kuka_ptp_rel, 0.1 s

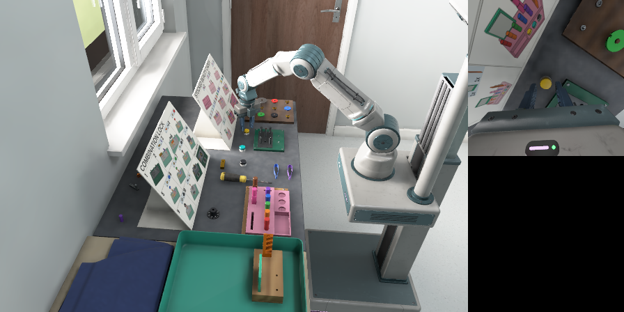R joints 10 47 -28 88 26 51 8, 568 -273 40, 0 0 -100, -82 -58 0, 38. Torso joints 469. Base. Camera 492 1189 1005, 7 -79 -61, -100 -9 0

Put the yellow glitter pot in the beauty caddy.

PTP_REL {A1 0.03, A2 0.26, A3 0.17, A4 0.16, A5 0.13, A6 -0.43, A7 -0.05}
